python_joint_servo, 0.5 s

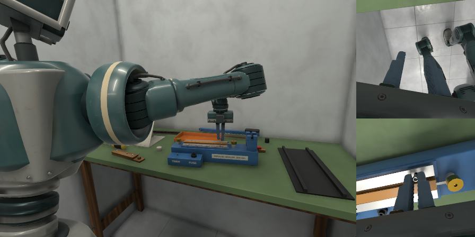R joints 103 61 -113 80 -82 79 21, 503 -426 103, 0 0 -100, -8 -100 0, 8. L joints 121 40 -112 125 -71 77 -136, 347 130 185, 0 0 -100, -56 -83 0, 33. Torso joints 360. Base. Camera -320 -404 391, 95 20 -23, 19 -98 -6
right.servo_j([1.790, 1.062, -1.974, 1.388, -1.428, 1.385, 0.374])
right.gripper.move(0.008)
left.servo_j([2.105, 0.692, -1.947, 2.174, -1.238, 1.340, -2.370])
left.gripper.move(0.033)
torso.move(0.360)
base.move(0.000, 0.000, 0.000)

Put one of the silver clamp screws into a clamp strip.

right.servo_j([1.776, 1.065, -1.974, 1.386, -1.429, 1.366, 0.370])
right.gripper.move(0.000)
left.servo_j([2.104, 0.690, -1.947, 2.171, -1.238, 1.340, -2.371])
